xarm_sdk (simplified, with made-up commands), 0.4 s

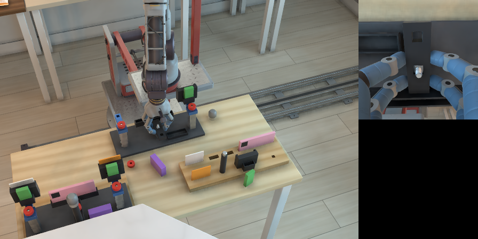R 624 -116 64, -3 -1 -100, 0 -100 1, 25, tips 18 -20 146, 18 21 146, -18 21 146, -18 -20 146. Base. Camera 1684 -419 1311, -63 23 -74, 35 94 0
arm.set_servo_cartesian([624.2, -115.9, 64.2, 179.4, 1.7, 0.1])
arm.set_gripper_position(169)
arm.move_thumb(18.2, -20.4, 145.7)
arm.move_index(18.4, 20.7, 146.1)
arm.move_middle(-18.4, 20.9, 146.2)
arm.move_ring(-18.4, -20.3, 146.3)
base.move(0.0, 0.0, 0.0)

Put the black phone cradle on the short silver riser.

arm.set_servo_cartesian([624.2, -115.9, 63.1, 179.4, 1.8, 0.1])
arm.set_gripper_position(208)
arm.move_thumb(18.2, -24.3, 145.8)
arm.move_index(18.4, 24.2, 146.3)
arm.move_middle(-18.4, 25.0, 146.2)
arm.move_ring(-18.4, -24.3, 146.4)
base.move(0.0, 0.1, 0.0)
